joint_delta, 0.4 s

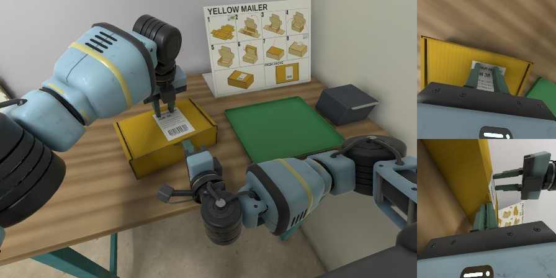R joints 94 30 -96 124 -23 -90 2, 543 -70 884, 99 8 -14, 14 3 99, 4. L joints 118 -11 -75 38 63 -91 62, 671 -34 911, 24 6 -97, 25 -97 0, 28. Torso joints 354. Base. Head -17 46. Camera 209 -24 1255, 66 -20 -72, -29 -96 0

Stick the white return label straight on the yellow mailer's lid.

R501500501498501502500503 L481559480696520453626500 B500500500 E500500
